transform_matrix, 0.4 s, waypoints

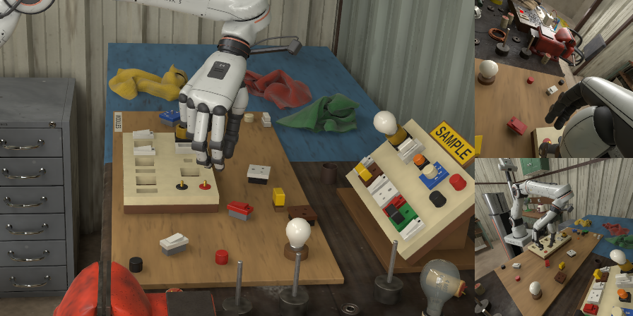R 600 -260 127, 2 0 -100, -76 -65 -2, 36, tips 22 38 177, 34 95 178, 9 95 179, -14 57 94, -30 55 85. Base. Camera 56 -1556 755, 37 83 -41, 92 -38 6
matrix: 0.652 -0.758 0.019 0.600 -0.758 -0.652 0.002 -0.260 0.011 -0.016 -1.000 0.127; gripper: 0.036; thumb: 0.022 0.038 0.177; index: 0.034 0.095 0.178; middle: 0.009 0.095 0.179; ring: -0.014 0.057 0.094; little: -0.030 0.055 0.085
base: 0.000 0.000 0.000

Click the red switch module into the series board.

matrix: 0.550 -0.835 0.003 0.624 -0.835 -0.550 0.002 -0.314 0.000 -0.003 -1.000 0.115; thumb: 0.021 0.038 0.177; ring: -0.014 0.057 0.093
